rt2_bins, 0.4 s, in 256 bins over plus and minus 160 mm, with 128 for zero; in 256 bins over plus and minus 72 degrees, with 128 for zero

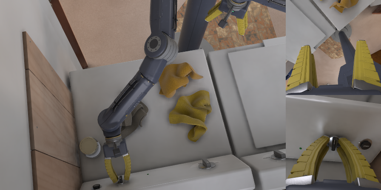R 939 -400 103, 91 18 -38, 19 -98 -1, 23. L 365 6 317, 0 0 -100, -43 -90 0, 110. Camera 995 -305 1361, -31 -1 -95, 0 100 -1

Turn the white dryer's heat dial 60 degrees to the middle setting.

0 110 125 133 128 128 128 92 128 128 128 128 128 128 0
